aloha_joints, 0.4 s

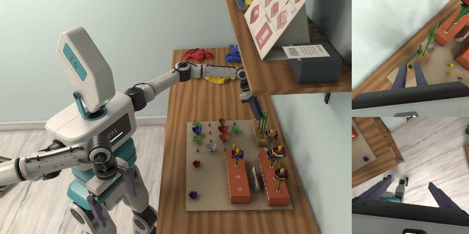R joints -31 137 57 105 132 -92 51, 384 -217 341, 0 0 -100, 0 -100 0, 128. L joints 99 84 -104 55 110 -63 -36, 475 703 129, 46 -2 -89, -5 -100 0, 24. Torso joints 389. Base. Camera 945 -559 1164, -50 61 -61, 80 59 -8
[1.730, 1.464, -1.821, 0.967, 1.913, -1.100, -0.623, 0.18, -0.537, 2.398, 0.998, 1.832, 2.299, -1.611, 0.885, 1.00, 0.389, 0.000, 0.000, 0.000]

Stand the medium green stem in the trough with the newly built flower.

[1.730, 1.465, -1.821, 0.971, 1.912, -1.098, -0.621, 0.07, -0.537, 2.398, 0.998, 1.832, 2.299, -1.611, 0.885, 1.00, 0.389, 0.000, 0.000, 0.000]
